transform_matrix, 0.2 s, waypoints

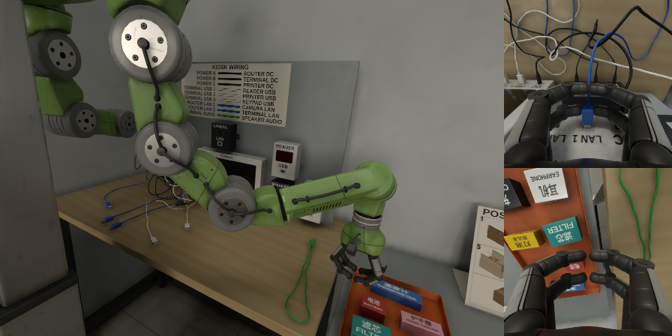R 338 -574 923, 5 0 -100, 17 99 0, 3, tips 19 -9 131, 18 10 130, -18 9 131, -18 -9 130. L 592 325 1043, 4 0 -100, 0 100 0, 0, tips 18 6 128, 18 -4 128, -18 -14 130, -18 14 130. Base. Camera -247 -581 1336, 85 45 -28, 49 -87 6
right matrix: -0.984 0.171 0.047 0.338 0.171 0.985 -0.005 -0.574 -0.047 0.004 -0.999 0.923; gripper: 0.003; thumb: 0.019 -0.009 0.131; index: 0.018 0.010 0.130; middle: -0.018 0.009 0.131; ring: -0.018 -0.009 0.130
left matrix: -0.999 0.000 0.043 0.592 0.000 1.000 -0.004 0.325 -0.043 -0.004 -0.999 1.043; gripper: 0.000; thumb: 0.018 0.006 0.128; index: 0.018 -0.004 0.128; middle: -0.018 -0.014 0.130; ring: -0.018 0.014 0.130
base: 0.000 0.000 0.000

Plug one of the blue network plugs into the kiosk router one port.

right matrix: -0.984 0.171 0.046 0.339 0.171 0.985 -0.004 -0.574 -0.046 0.004 -0.999 0.923; thumb: 0.019 -0.010 0.130; middle: -0.018 0.009 0.130; ring: -0.018 -0.010 0.130
left matrix: -0.999 0.000 0.045 0.597 0.000 1.000 -0.003 0.325 -0.045 -0.003 -0.999 1.044; thumb: 0.018 -0.012 0.114; index: 0.018 0.023 0.106; middle: -0.018 0.016 0.106; ring: -0.018 -0.016 0.106
